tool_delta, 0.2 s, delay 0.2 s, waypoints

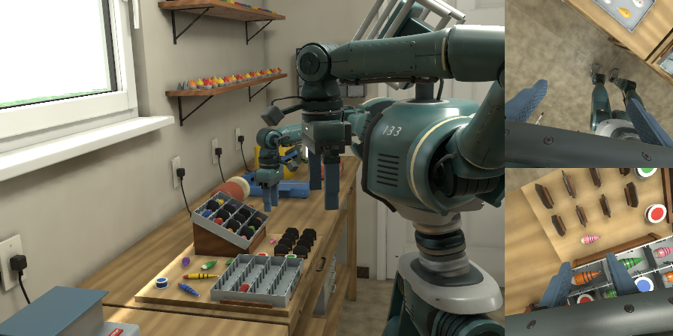R 37 460 1526, -1 100 1, -42 1 -91, 48. L 105 227 816, 0 100 0, -9 0 100, 110. Base. Camera 603, -1 22 98, 100 5 0

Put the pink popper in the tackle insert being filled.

R502505520 L500500500
